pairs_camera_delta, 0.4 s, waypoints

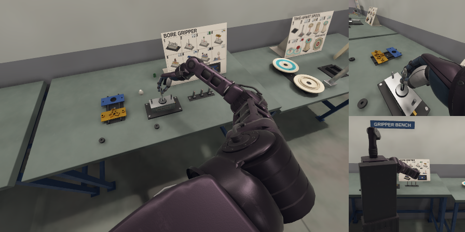R -62 -127 661, -40 78 48, -73 -58 35, 5, tips 13 31 104, 20 49 105, 6 48 106, -9 36 47, -18 35 43. Base. Camera 618, 0 -56 -83

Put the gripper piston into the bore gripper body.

position x=+0 y=+4 z=+5 grip=-5 thumb thumb_x=+3 thumb_y=+14 thumb_z=-5 index index_x=-1 index_y=-7 index_z=-3 middle middle_x=-1 middle_y=-7 middle_z=-3 ring ring_x=+0 ring_y=-1 ring_z=+0 little little_x=+0 little_y=+0 little_z=+0
